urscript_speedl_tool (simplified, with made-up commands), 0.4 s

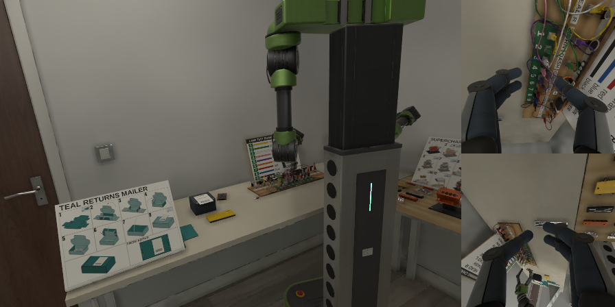R 901 368 1467, -36 92 18, 34 31 -89, 16, tips 0 -17 145, 12 16 147, -12 16 147. L 326 464 1442, 6 99 16, -52 -11 85, 52, tips 0 35 145, 12 -34 147, -12 -34 146. Base. Camera 604, -2 23 97, 100 9 0

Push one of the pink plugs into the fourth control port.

right: speedl(in_tool([0.000, 0.000, 0.000, 0.00, 0.00, 0.00]), a=5)
right: rq_move(224)
right: set_thumb([0.000, 0.000, 0.000])
right: set_index([0.000, 0.000, 0.000])
right: set_middle([0.000, 0.000, 0.000])
left: speedl(in_tool([0.004, -0.022, 0.031, 0.27, 0.22, 0.14]), a=5)
left: rq_move(149)
left: set_thumb([0.000, 0.000, 0.000])
left: set_index([0.000, 0.000, 0.000])
left: set_middle([0.000, 0.000, 0.000])
set_base([0.000, 0.000, 0.000])
